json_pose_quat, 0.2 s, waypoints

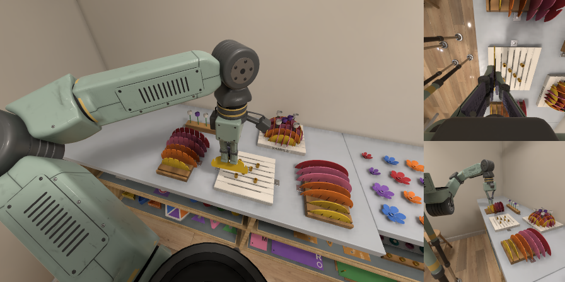R 535 -71 161, -2 -4 -100, 93 -36 0, 1. Base. Camera 238 -5 514, 72 -4 -70, -6 -100 0
{"arm": {"position": [0.535, -0.071, 0.161], "rotation": [0.012, 0.823, 0.568, -0.021], "gripper": 0.001}, "base": [0.000, 0.000, 0.000]}

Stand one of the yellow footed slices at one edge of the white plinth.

{"arm": {"position": [0.523, -0.112, 0.141], "rotation": [0.019, 0.823, 0.568, -0.027], "gripper": 0.000}}
